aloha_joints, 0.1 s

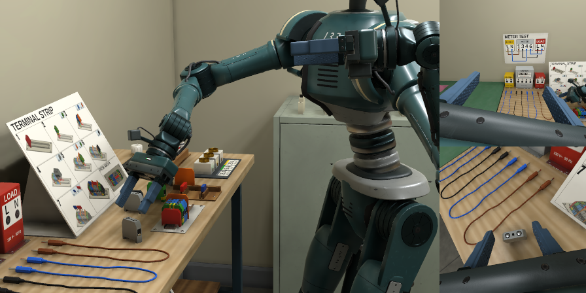R joints 71 22 -94 87 -141 46 53, 582 15 83, 59 37 -72, 52 -85 -1, 66. L joints -2 51 64 116 -78 76 -35, 371 465 458, 91 -41 -7, -41 -87 -26, 110. Torso joints 467. Base. Camera 841 1571 602, -28 -93 -24, -96 29 -2
[-0.028, 0.884, 1.121, 2.030, -1.363, 1.322, -0.606, 1.00, 1.248, 0.378, -1.636, 1.515, -2.455, 0.802, 0.927, 0.60, 0.467, 0.000, 0.000, 0.000]

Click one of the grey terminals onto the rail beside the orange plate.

[-0.028, 0.884, 1.121, 2.030, -1.363, 1.322, -0.606, 1.00, 1.230, 0.374, -1.640, 1.511, -2.488, 0.800, 0.940, 0.60, 0.467, 0.000, 0.000, 0.000]
